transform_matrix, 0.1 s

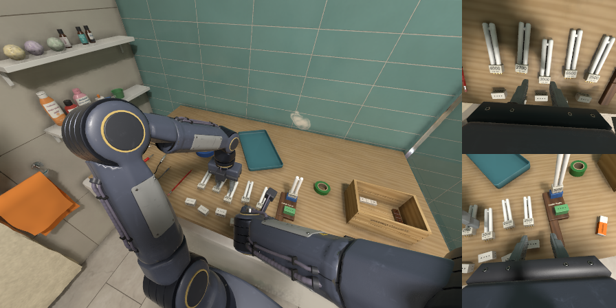R 340 115 84, 63 5 -77, 8 -100 0, 46. L 377 295 77, -3 0 -100, 21 -98 0, 44. Camera 41 47 630, 61 40 -68, 55 -84 0
right matrix: 0.769 0.083 0.634 0.340 0.064 -0.997 0.053 0.115 0.636 0.000 -0.772 0.084; gripper: 0.046
left matrix: 0.978 0.206 -0.031 0.377 0.206 -0.979 -0.003 0.295 -0.031 -0.003 -1.000 0.077; gripper: 0.044

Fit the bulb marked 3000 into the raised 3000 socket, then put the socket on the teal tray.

right matrix: 0.699 0.092 0.709 0.323 0.060 -0.996 0.070 0.132 0.713 -0.006 -0.701 0.058
left matrix: 0.972 0.232 -0.032 0.376 0.232 -0.973 -0.005 0.283 -0.033 -0.002 -0.999 0.053
